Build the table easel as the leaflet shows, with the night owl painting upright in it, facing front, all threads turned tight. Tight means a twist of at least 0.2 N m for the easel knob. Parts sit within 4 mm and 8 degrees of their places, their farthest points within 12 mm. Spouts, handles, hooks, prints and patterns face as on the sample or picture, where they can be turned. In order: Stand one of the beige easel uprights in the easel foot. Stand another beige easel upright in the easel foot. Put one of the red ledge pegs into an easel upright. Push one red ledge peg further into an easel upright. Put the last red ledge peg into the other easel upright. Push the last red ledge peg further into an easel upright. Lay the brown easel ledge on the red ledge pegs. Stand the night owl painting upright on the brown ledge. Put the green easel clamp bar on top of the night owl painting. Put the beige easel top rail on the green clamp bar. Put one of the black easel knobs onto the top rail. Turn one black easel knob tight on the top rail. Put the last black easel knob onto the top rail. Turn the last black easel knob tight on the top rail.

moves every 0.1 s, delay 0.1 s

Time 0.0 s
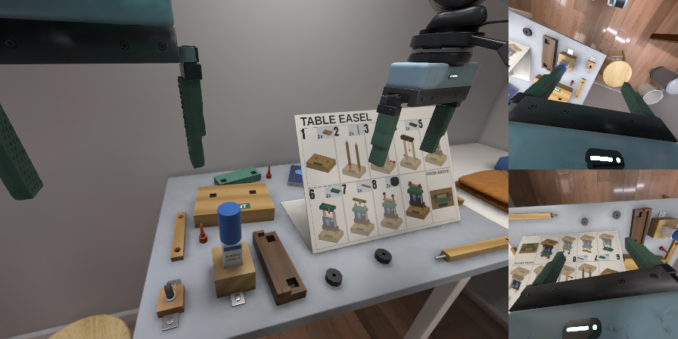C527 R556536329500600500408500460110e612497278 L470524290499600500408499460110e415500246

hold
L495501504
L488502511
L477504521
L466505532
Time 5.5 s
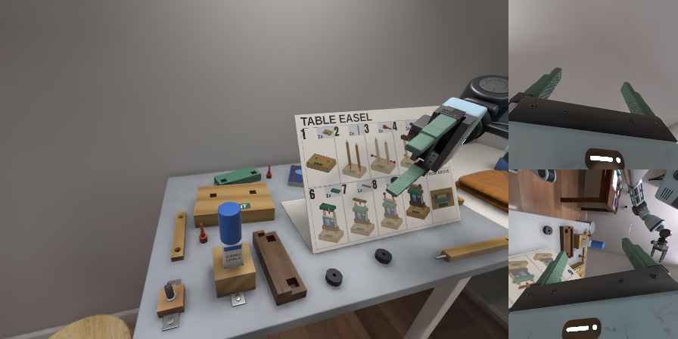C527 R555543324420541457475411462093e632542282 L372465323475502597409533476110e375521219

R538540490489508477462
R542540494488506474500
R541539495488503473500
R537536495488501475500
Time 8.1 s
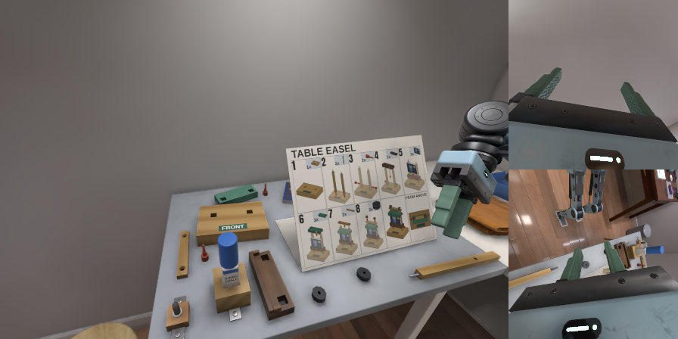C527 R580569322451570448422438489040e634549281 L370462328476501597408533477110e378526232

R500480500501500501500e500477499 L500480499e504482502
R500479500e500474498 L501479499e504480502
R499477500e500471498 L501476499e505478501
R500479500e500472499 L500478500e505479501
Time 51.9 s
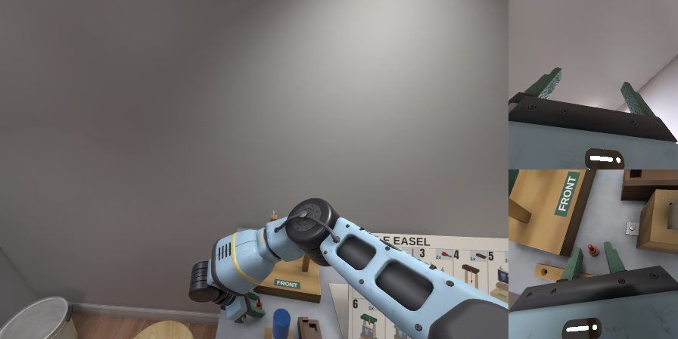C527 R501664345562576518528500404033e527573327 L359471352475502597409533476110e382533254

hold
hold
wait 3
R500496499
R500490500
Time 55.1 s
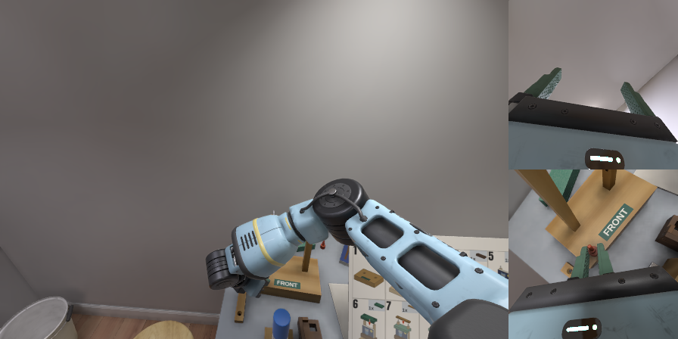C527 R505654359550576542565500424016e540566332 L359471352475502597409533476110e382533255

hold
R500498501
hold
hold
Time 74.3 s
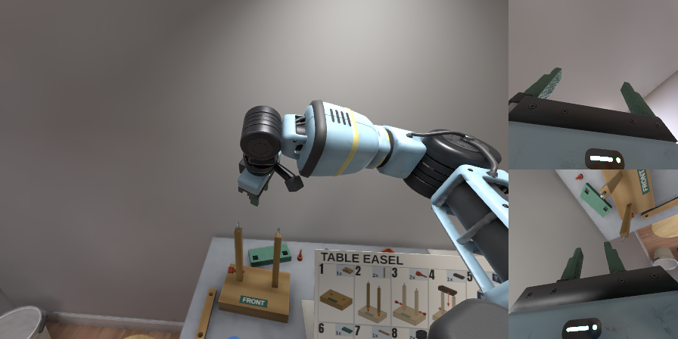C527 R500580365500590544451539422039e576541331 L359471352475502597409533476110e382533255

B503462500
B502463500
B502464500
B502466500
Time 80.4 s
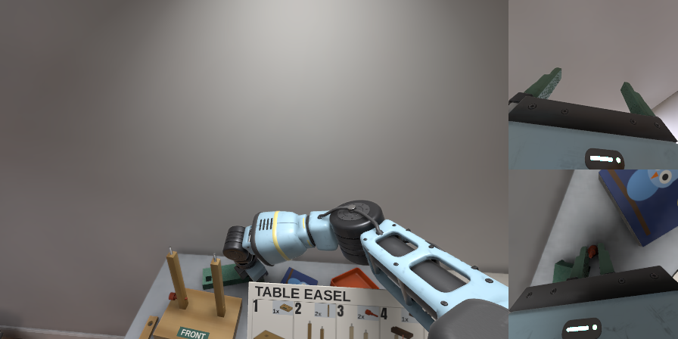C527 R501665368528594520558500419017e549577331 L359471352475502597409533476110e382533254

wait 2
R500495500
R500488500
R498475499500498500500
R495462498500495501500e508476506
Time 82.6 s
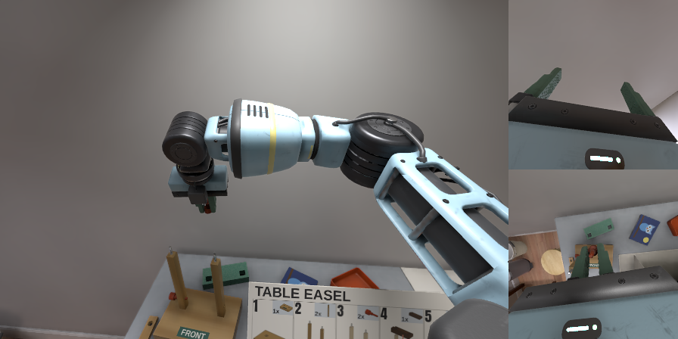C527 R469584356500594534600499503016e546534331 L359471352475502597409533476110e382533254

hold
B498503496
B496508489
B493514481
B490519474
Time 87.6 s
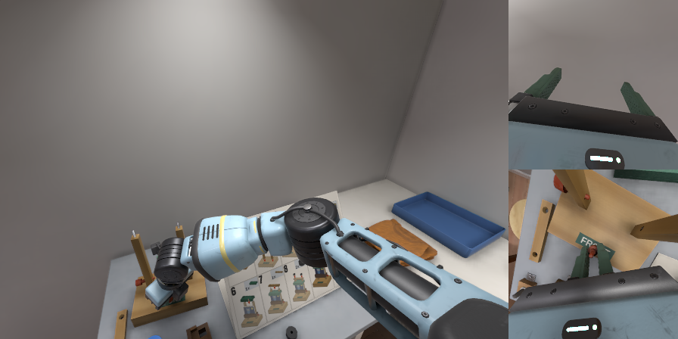C527 R437652343471594518553500585016e525573326 L359471352475502597409533476110e382533255

R501505500
R500502501
hold
hold
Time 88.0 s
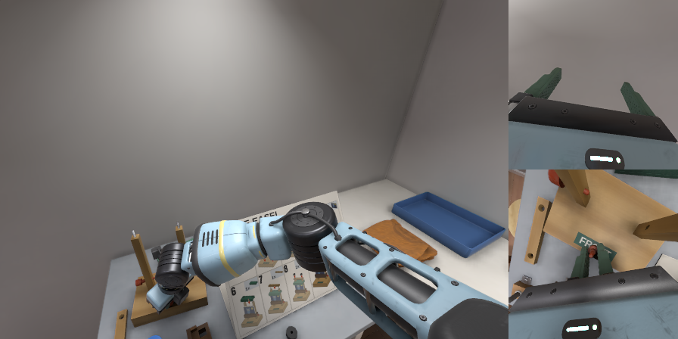C527 R437655343471594519553499585016e524574325 L359471352475502597409533476110e382533255

hold
R500501500500500500518
hold
hold
R500499500
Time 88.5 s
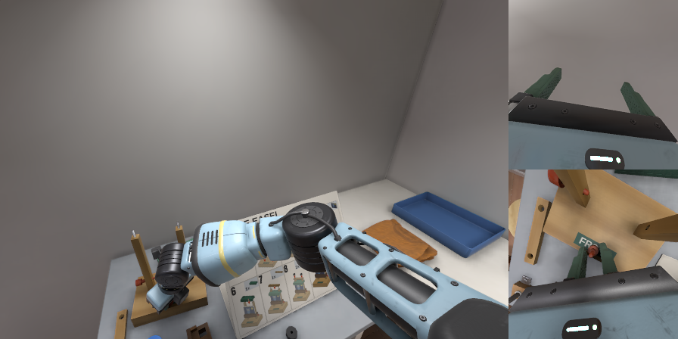C527 R437655343471594519553499585032e524575325 L359471352475502597409533476110e382533255

hold
hold
hold
R500498501503500505500
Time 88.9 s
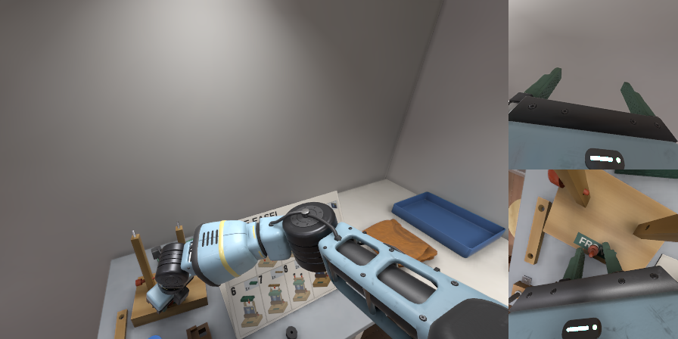C527 R437655343471594519553499585034e524574325 L359471352475502597409533476110e382533255

R500496501507500511500
R500496501510500516500
R499497500512500520500e527509507
R499498499513500522500
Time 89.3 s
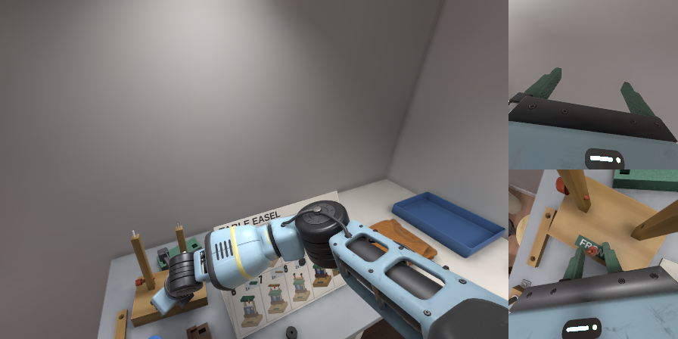C527 R437653343455585529554499584034e531575328 L359471352475502597409533476110e382533255

R499499499513500522500
R498497501513500522500
R498497501513499522500e532554479
R499498502513500520500
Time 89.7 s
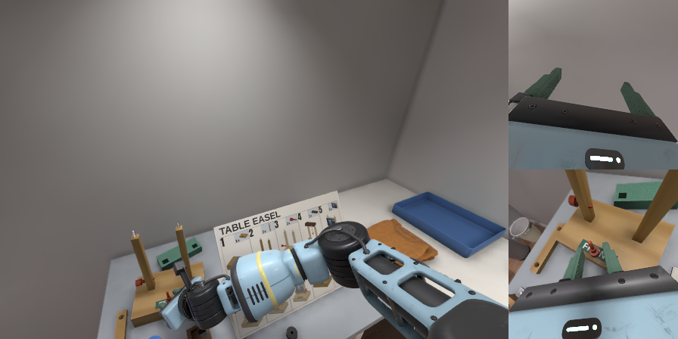C527 R436652342432559542553500585034e543587326 L359471352475502597409533476110e382533254

R501499503511501516500e520545473
R500499502508501511500
R500500501504500506500
R500500500502500502500
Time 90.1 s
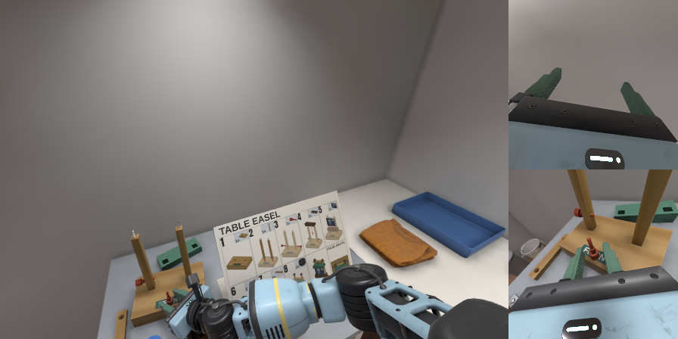C527 R436652343422538549553500585034e552605317 L359471352475502597409533476110e382533255

R500500501
hold
hold
R500500500
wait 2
R500501500
R500503500
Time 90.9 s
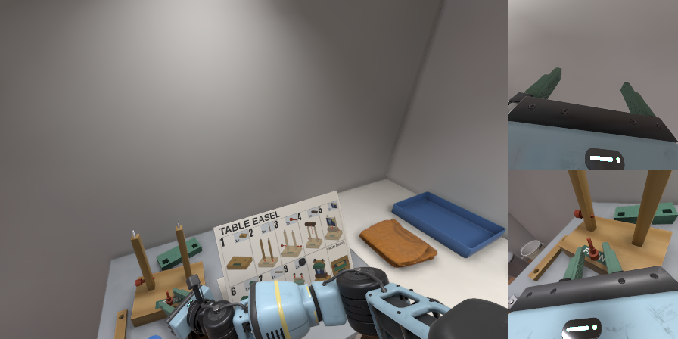C527 R436652343422537550553499585034e553607316 L359471352475502597409533476110e382533255

R500503500
R500503500
hold
hold
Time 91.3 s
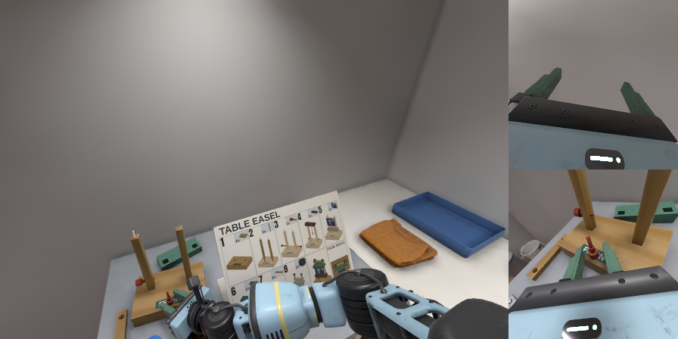C527 R436653343422537550553499585034e553607315 L359471352475502597409533476110e382533255

hold
R500500500500500500466
hold
hold
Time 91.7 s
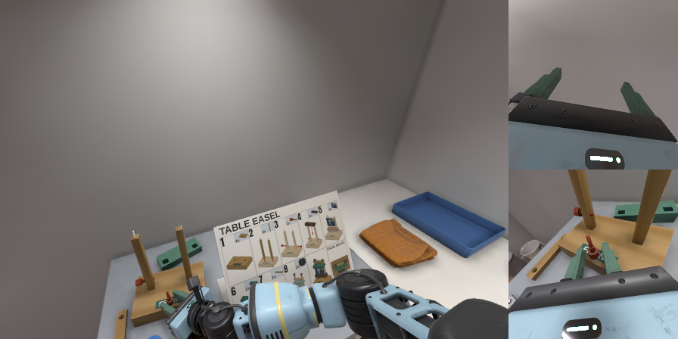C527 R436653343422537550553499585024e552607315 L359471352475502597409533476110e382533255

hold
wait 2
R500496500
R500490500500500499500
R500480504501499494500
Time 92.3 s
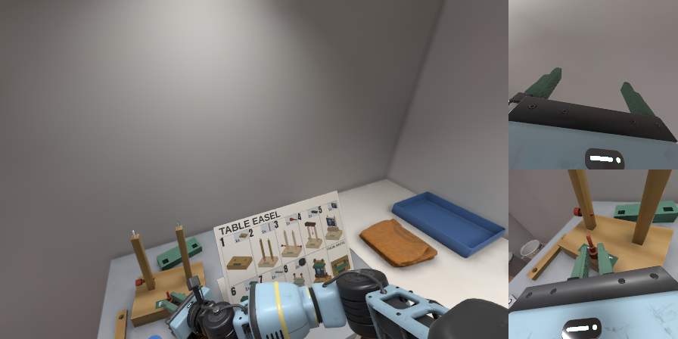C527 R436653343422537550553499585016e553607315 L359471352475502597409533476110e382533255

R500473508503498488500
R504472511506497481500
R509476511508496474500
R515481510509495471500
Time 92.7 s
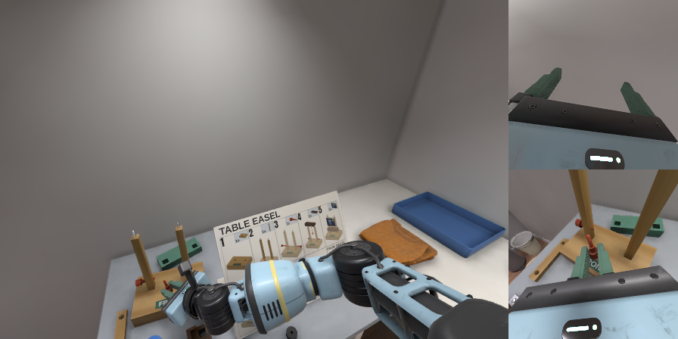C527 R437643346427547550550487585016e550593324 L359471352475502597409533476110e382533254

R519487507510495470500
R523494505511496470500
R524499505512497470500
R525504508512498470500
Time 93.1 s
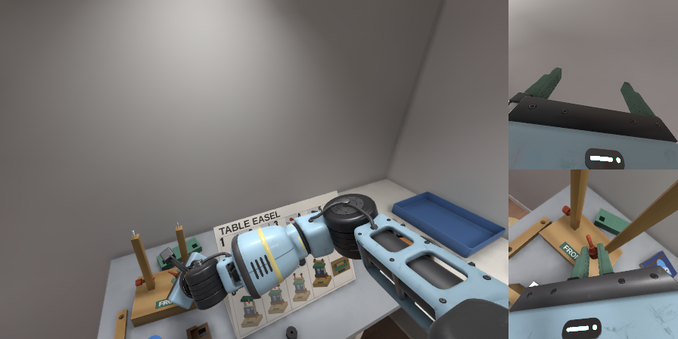C527 R445637350448566555531455584016e544572331 L359471352475502597409533476110e382533255

R524508510512500470500
R522512515512501471500
R519516520511503471500
R514519526510505471500
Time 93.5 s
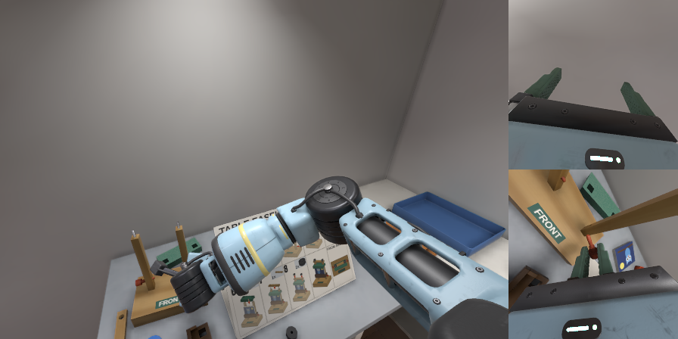C527 R455640354479571567505433574016e534564331 L359471352475502597409533476110e382533255

R509519528509506473500
R505514524507505480500
R502510517504504488500
R501506509502502494500
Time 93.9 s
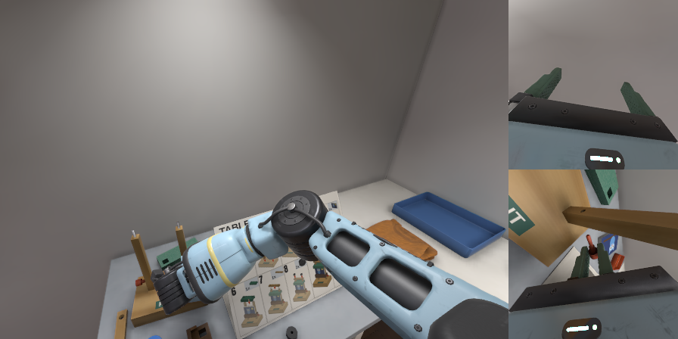C527 R460647365511564576483426565016e519568324 L359471352475502597409533476110e382533254

hold
R500500501
hold
hold
hold
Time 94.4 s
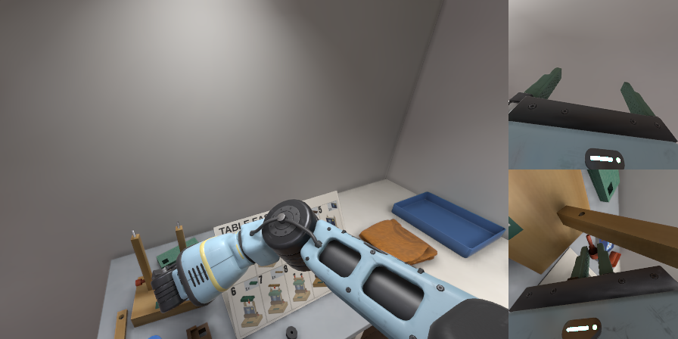C527 R460648368515562577480426564016e516571322 L359471352475502597409533476110e382533255

R497499499500499501500
R494499499
R492499499500499501500
R492500498
R493500498500499500500
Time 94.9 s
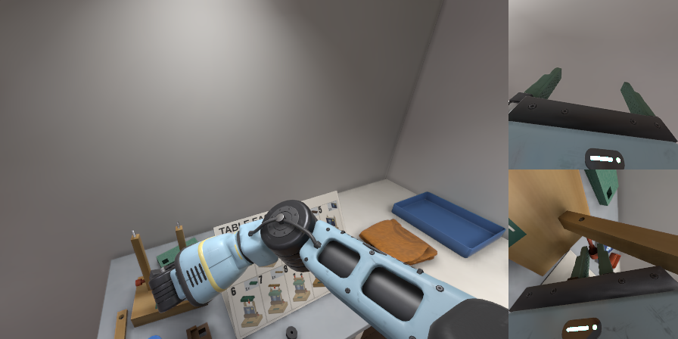C527 R458648368514562577480426564016e515571321 L359471352475502597409533476110e382533255

R495500498500499500500
R497500499
R497500499
hold
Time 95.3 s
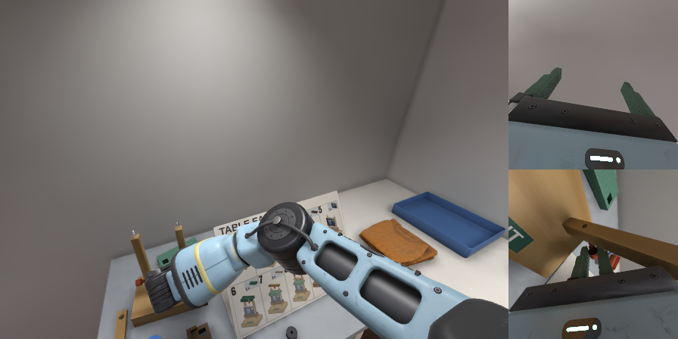C527 R456648367513562577479426564016e513571321 L359471352475502597409533476110e382533255

hold
hold
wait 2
R499500500500500500512
hold
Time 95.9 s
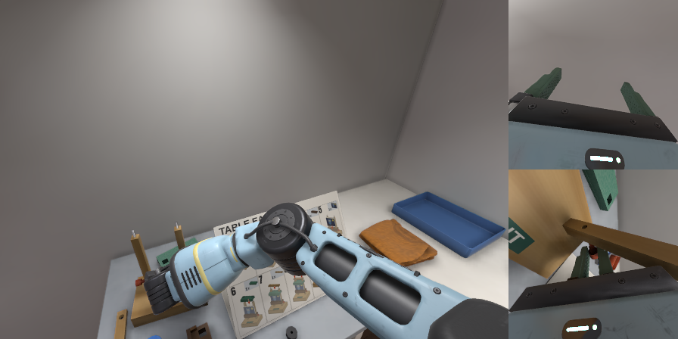C527 R455648367513562577479426564016e513571320 L359471352475502597409533476110e382533255

hold
hold
hold
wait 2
R501496496
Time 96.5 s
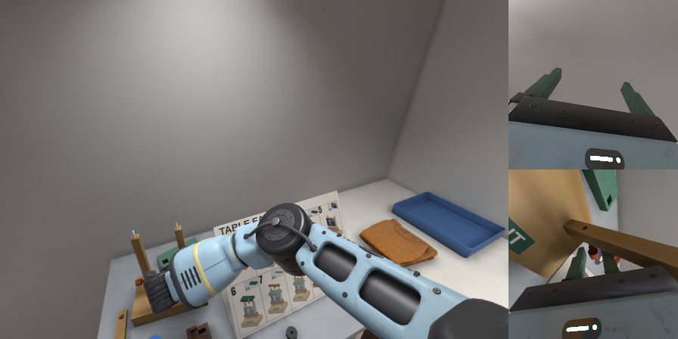C527 R455648367513562577479426564028e513571320 L359471352475502597409533476110e382533254

R502493492500500501500
R502490488500503506500
R501490487500506512500
R500493489501510519500
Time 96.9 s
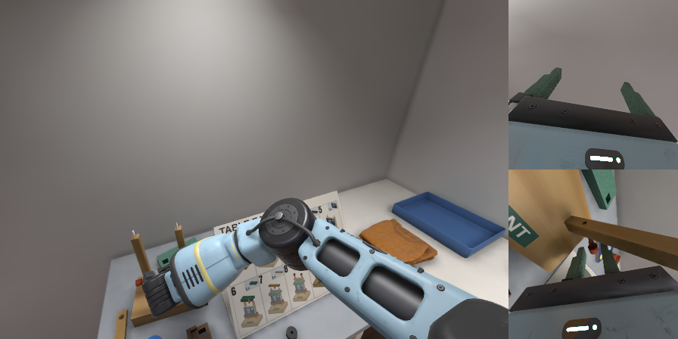C527 R456645364512563577483425564028e515569322 L359471352475502597409533476110e382533255

R499497494501513524500
R498501496499515527500
R498501497498515528540
R498501497498515528540
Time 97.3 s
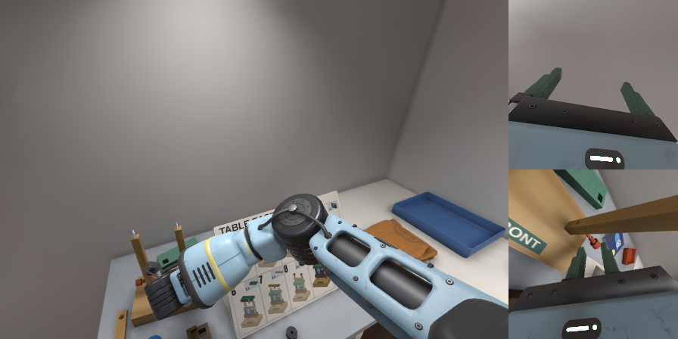C527 R455643360504565576520425563028e521570325 L359471352475502597409533476110e382533255

R498501497498516528540
R498501496497516527531
R497501496496516527500
R497501497495516527500e515510503
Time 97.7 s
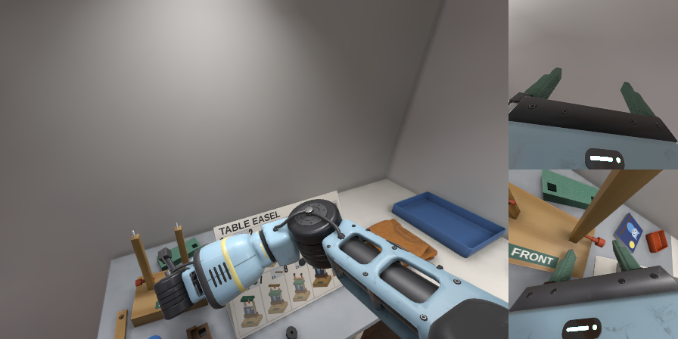C527 R454644359494568573562445556075e528574327 L359471352475502597409533476110e382533255

R498501496494516527500
R498500497494516526500
R498500497494515524500
R498501497495511518500
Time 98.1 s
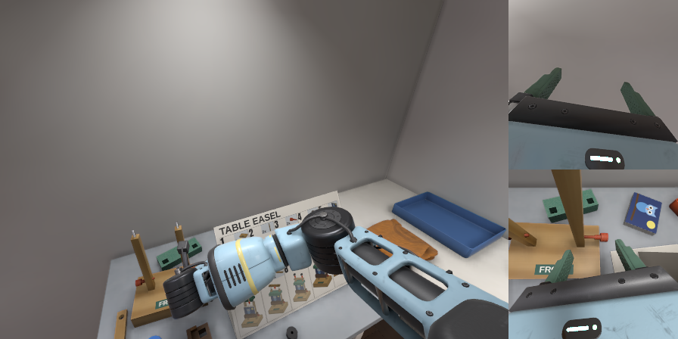C527 R454644357484569570589480540078e535579327 L359471352475502597409533476110e382533254

R499501498496507512500
R499500499498504506500
hold
hold
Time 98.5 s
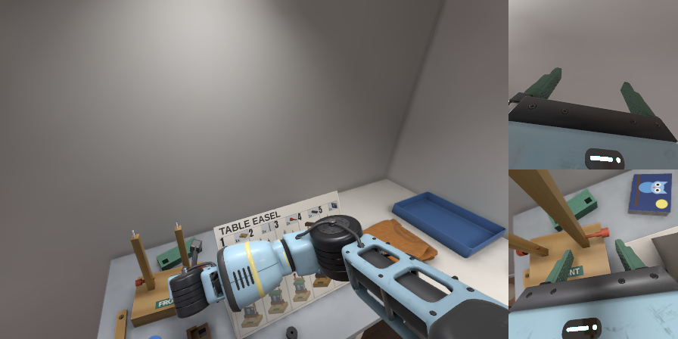C527 R453644356479569569596500529078e538583327 L359471352475502597409533476110e382533254

hold
hold
R499505505
R498509509
R498513512500499500500
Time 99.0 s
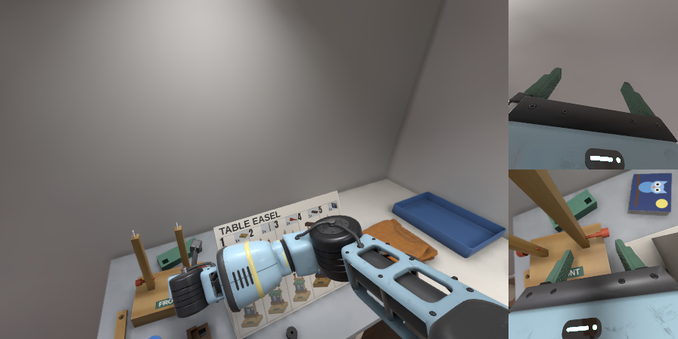C527 R453645357479569569596500529078e538583327 L359471352475502597409533476110e382533254

R497513513
R497511510
R498507506
R499503504
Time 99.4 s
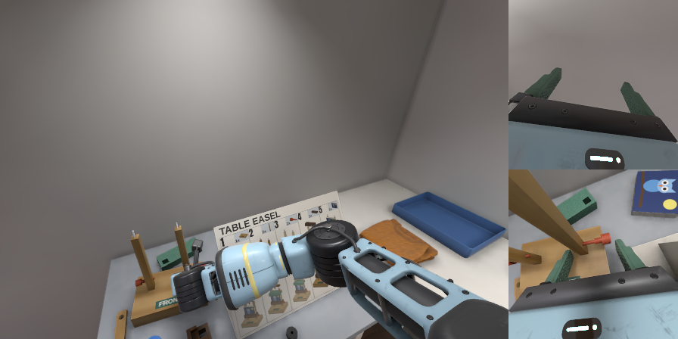C527 R452650362478569569595500530078e536585325 L359471352475502597409533476110e382533254

hold
R500500500
R500500500500500500488
hold
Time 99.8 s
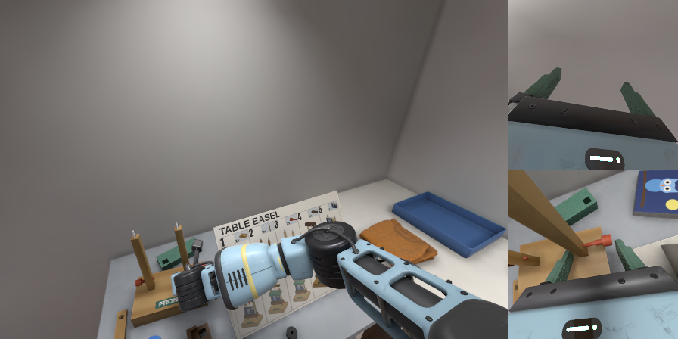C527 R451651363478569569595500530078e536586325 L359471352475502597409533476110e382533254

R500500500
hold
R500500500500500500490
hold
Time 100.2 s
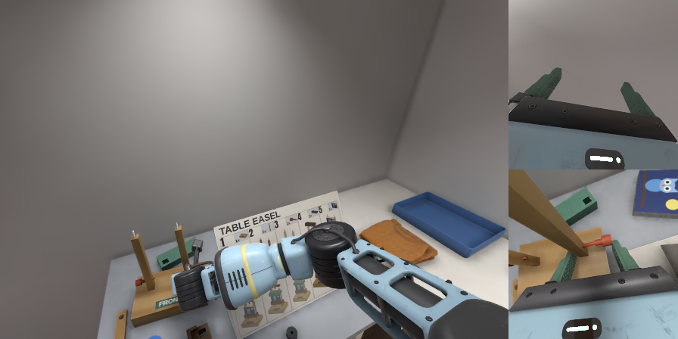C527 R451651363478569569595500530060e536586325 L359471352475502597409533476110e382533254

R500500500500501500486
R498500500
R496500499500500500460
R494500499500499500460
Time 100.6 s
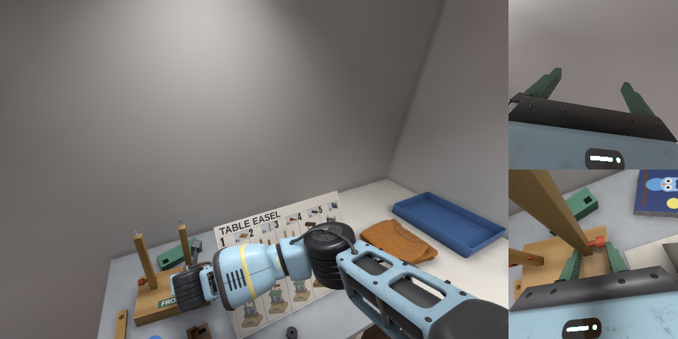C527 R451651363479569569596500529043e535586325 L359471352475502597409533476110e382533254

R494500498500499500460
R494500498500499500460
R496500498500499500460
hold
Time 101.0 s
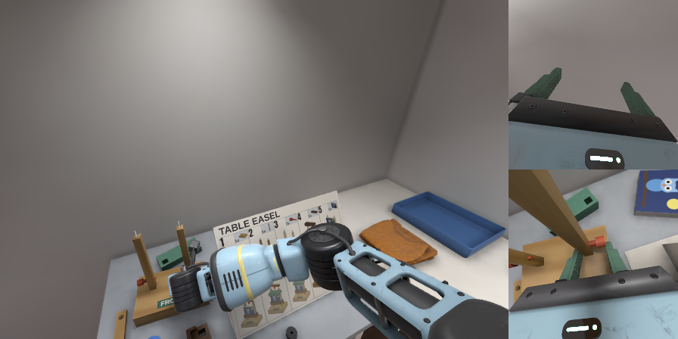C527 R450651362480569569596499529043e534586325 L359471352475502597409533476110e382533254

R496500498499499501500
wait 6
R496500498
R496500498500499501515
hold
hold
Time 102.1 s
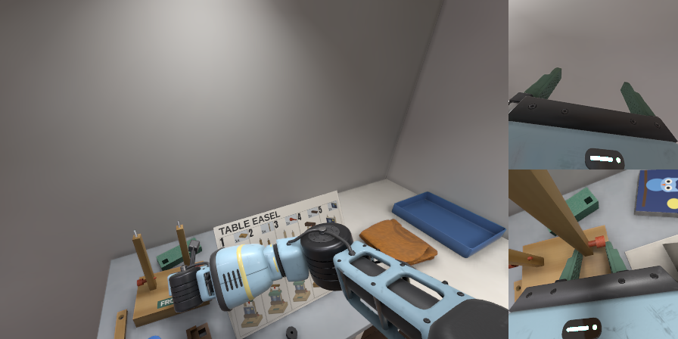C527 R450651362480569569596499529044e534586325 L359471352475502597409533476110e382533254

hold
hold
hold
hold
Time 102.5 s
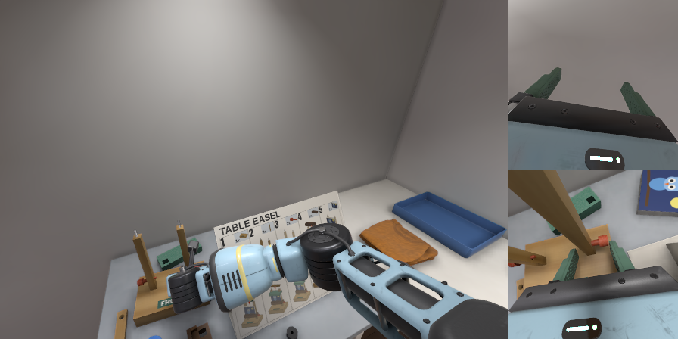C527 R449651362479569569596500530058e534586324 L359471352475502597409533476110e382533254

hold
R501497496
R503491492
R506482485498502502500
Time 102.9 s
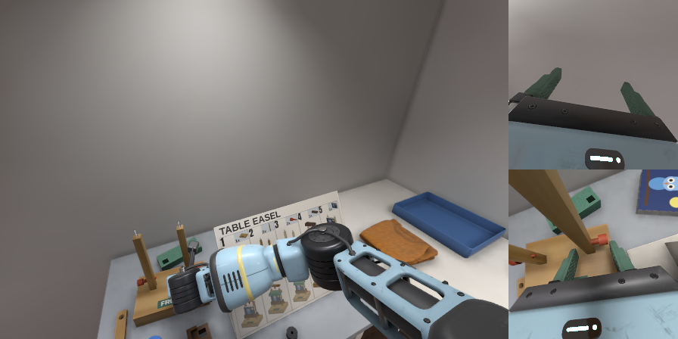C527 R449650361479569569596500530058e534586325 L359471352475502597409533476110e382533254

R508474478495505504460
R510469475491511508500
R511468477487518512500
R511471480485523514500
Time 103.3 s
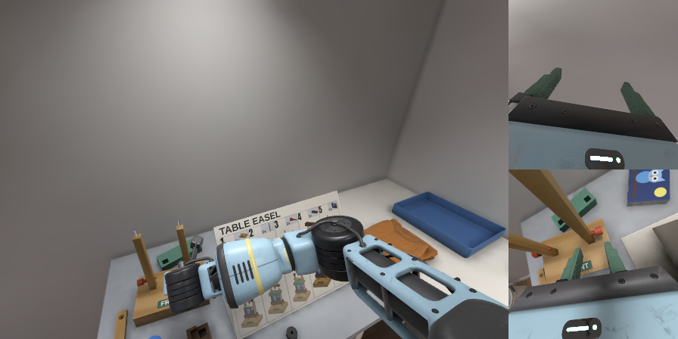C527 R453638352480574564598511518033e539583327 L359471352475502597409533476110e382533254

R510476483484524515500e507500501
R509482485484526515500e506502500
R509485487485527514500
R508490488486527512500
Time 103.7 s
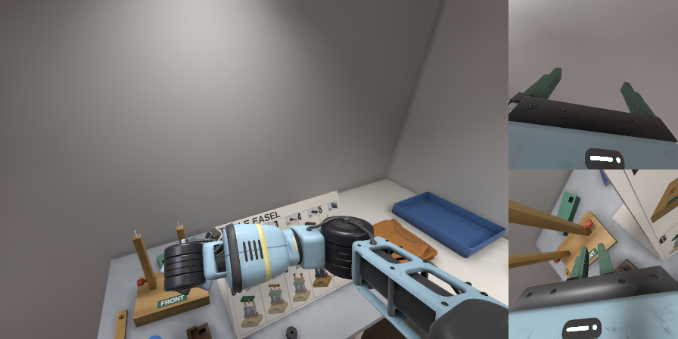C527 R457629345484583553592533477018e542583328 L359471352475502597409533476110e382533254

R507494489486528512500
R506497490486528511500
R506500490487529511500
R505503490488529510500
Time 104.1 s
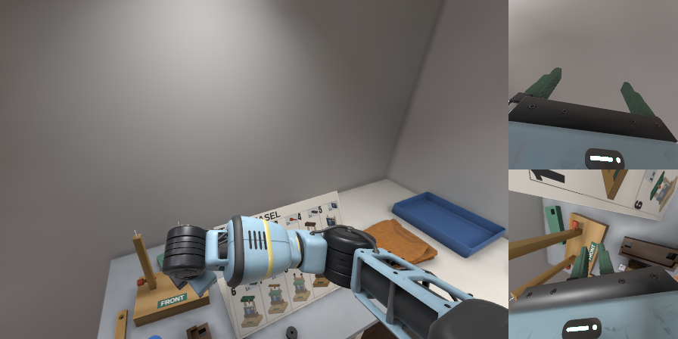C527 R460626340488591540566538435018e543588326 L359471352475502597409533476110e382533254

R504506490488529509500
R504507490488530508500
R504509489488531508500
R503511488489531507500
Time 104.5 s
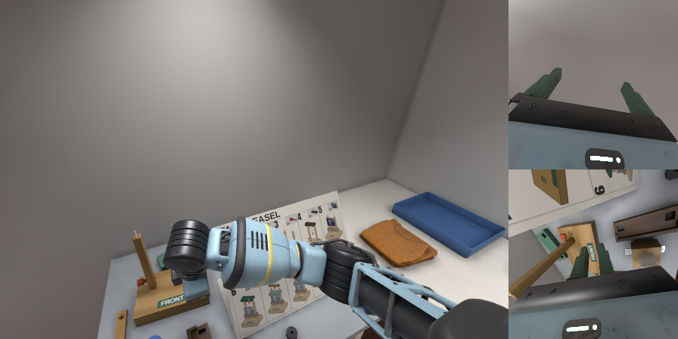C527 R462629336491596528526529408018e542595322 L359471352475502597409533476110e382533254

R503513487489531507500e501509494
R502514486489530506500e503508495
R502514486489530506500e503509494
R501516483488531505500e503511493
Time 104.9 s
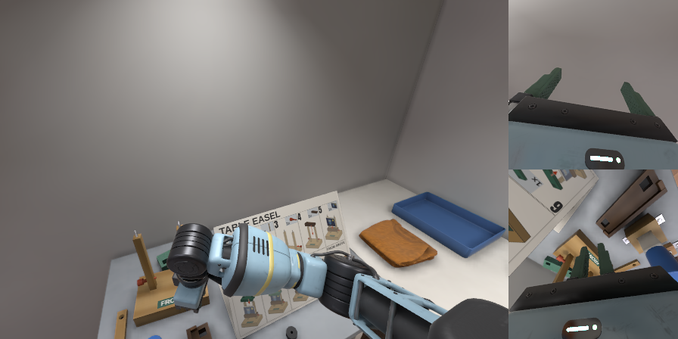C527 R463634330491598516479514403018e542600319 L359471352475502597409533476110e382533255

R500515482489532505500e502514490
R500517479489532504500
R500517477488531504500
R500516475488530503500e504518485
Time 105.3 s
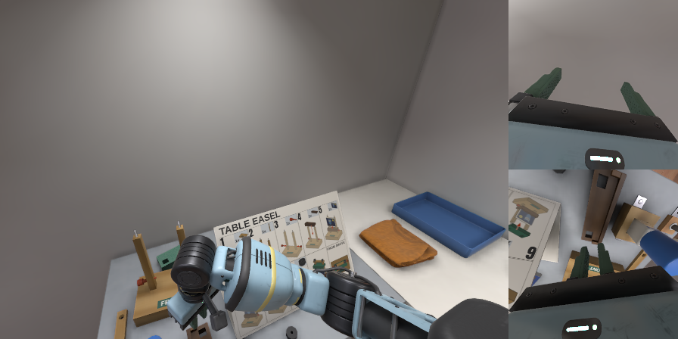C527 R463641322489599504436496423018e543607314 L359471352475502597409533476110e382533255

R500516476489528502500e506513489
R500512481492522501500e505510491
R499508486494515501500
R499503493497507501500
